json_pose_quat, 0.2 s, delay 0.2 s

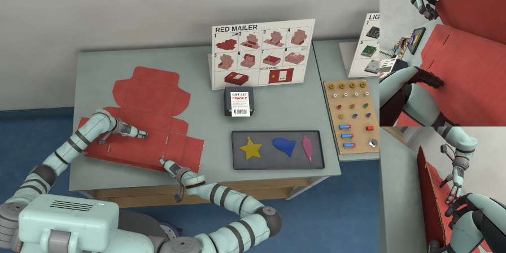R 383 -103 41, 16 23 -96, 54 79 28, 31, tips 13 10 91, 13 69 92, 5 37 62. L 505 74 14, 21 -1 -98, -3 100 -2, 81, tips 13 7 103, 17 -84 105, 3 -90 105. Base. Camera 66 -250 1395, 35 7 -93, 20 -98 1
{"right": {"position": [0.383, -0.103, 0.041], "rotation": [0.042, 0.293, 0.946, 0.134], "gripper": 0.031, "thumb": [0.013, 0.010, 0.091], "index": [0.013, 0.069, 0.092], "middle": [0.005, 0.037, 0.062]}, "left": {"position": [0.505, 0.074, 0.014], "rotation": [0.107, -0.016, 0.994, -0.008], "gripper": 0.081, "thumb": [0.013, 0.007, 0.103], "index": [0.017, -0.084, 0.105], "middle": [0.003, -0.090, 0.105]}, "base": [0.000, 0.000, 0.000]}

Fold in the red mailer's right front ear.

{"right": {"position": [0.424, -0.075, 0.063], "rotation": [0.018, 0.144, 0.979, 0.140], "gripper": 0.030}, "left": {"position": [0.505, 0.076, 0.004], "rotation": [0.104, -0.014, 0.994, 0.001], "gripper": 0.066, "thumb": [0.016, 0.005, 0.103], "index": [0.020, -0.073, 0.107], "middle": [0.003, -0.089, 0.105]}}
